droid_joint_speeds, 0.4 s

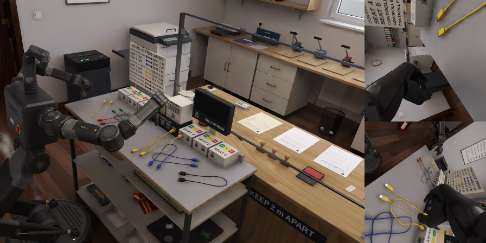R joints 102 69 -76 76 122 -87 -84, 503 -400 1072, 34 0 -94, 0 100 0, 21, tips 15 22 124, 15 72 125, 7 44 75, -10 40 66, -21 39 59. L joints 103 64 -110 111 32 -82 40, 521 436 933, 2 72 -69, -100 3 0, 14, tips 15 -26 124, 15 -67 125, 6 -44 74, -10 -40 66, -22 -39 60. Torso joints 250. Base. Camera -457 -1571 1941, 62 61 -49, 74 -67 9

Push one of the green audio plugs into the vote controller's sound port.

[-0.01, 0.00, 0.00, -0.02, 0.01, -0.01, -0.03, 0.79, 0.000, 0.000, 0.000, 0.000, 0.000, 0.000, 0.000, 0.000, 0.000, 0.000, 0.000, 0.000, 0.000, 0.000, 0.000, 0.00, -0.02, 0.00, 0.01, 0.00, -0.02, 0.01, 0.85, 0.000, 0.000, 0.000, 0.000, 0.000, 0.000, 0.000, 0.000, 0.000, 0.000, 0.000, 0.000, 0.000, 0.000, 0.000, 0.000, 0.024, -0.106, -0.002]
